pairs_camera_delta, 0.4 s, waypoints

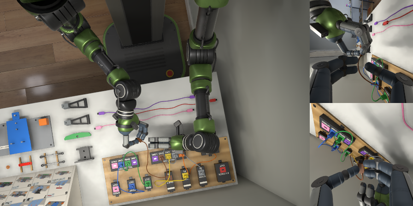R -60 149 1272, 35 65 68, 58 -72 39, 8, tips 0 -13 128, 12 12 130, -12 12 130. L -21 154 1252, -97 3 25, 25 12 96, 13, tips 0 16 129, 12 -15 130, -12 -14 130. Base. Camera 1401, 0 -8 -100

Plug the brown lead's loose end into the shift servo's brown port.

R: position x=+0 y=+0 z=+0 rotation rx=-0.1 ry=+0.1 rz=+0.1 grip=-8 thumb thumb_x=+0 thumb_y=+7 thumb_z=-3 index index_x=+0 index_y=-6 index_z=-3 middle middle_x=+0 middle_y=-6 middle_z=-3 | L: position x=-5 y=+0 z=+1 rotation rx=+0.1 ry=-0.1 rz=-0.5 grip=+1 thumb thumb_x=+0 thumb_y=+0 thumb_z=+0 index index_x=+0 index_y=+0 index_z=+0 middle middle_x=+0 middle_y=-1 middle_z=+0 | base forward=+0 left=+0 turn_left=+0.0
